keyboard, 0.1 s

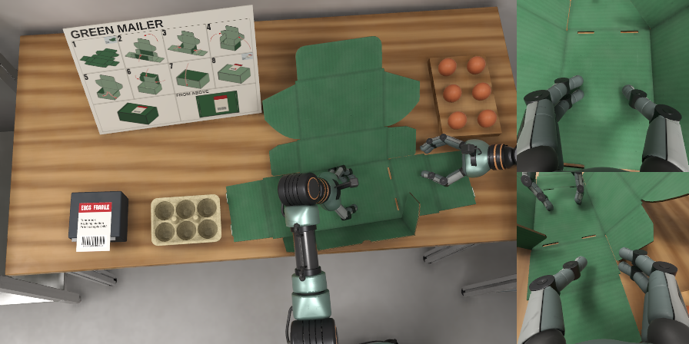R 416 1278 412, -80 59 13, 10 -8 99, 45, tips 0 -32 146, 12 31 147, -12 31 147. L 224 1300 337, 59 79 17, 16 10 -98, 56, tips 0 37 145, 12 -36 147, -12 -36 147. Base. Camera 1322, 0 96 29, 100 0 0

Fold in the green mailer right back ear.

R> a4 f5 w12 k1 e4 L> z2
